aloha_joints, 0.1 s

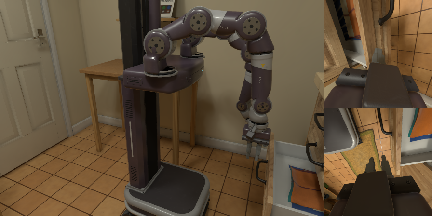R joints -10 62 20 90 0 8 -79, 429 -121 646, 0 0 -100, 100 -1 0, 22. L joints 5 79 37 70 -22 -45 -94, 477 164 553, 59 -22 -78, -73 27 -63, 0. Torso joints 648. Base. Camera 438 -946 1167, -41 83 -38, 90 44 -2
[0.084, 1.376, 0.654, 1.228, -0.390, -0.790, -1.642, 0.00, -0.181, 1.083, 0.354, 1.564, -0.005, 0.141, -1.376, 0.23, 0.648, 0.000, 0.000, 0.000]

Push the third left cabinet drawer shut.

[0.088, 1.415, 0.614, 1.165, -0.418, -0.784, -1.611, 0.00, -0.181, 1.083, 0.354, 1.564, -0.005, 0.141, -1.376, 0.23, 0.649, 0.000, 0.000, 0.000]
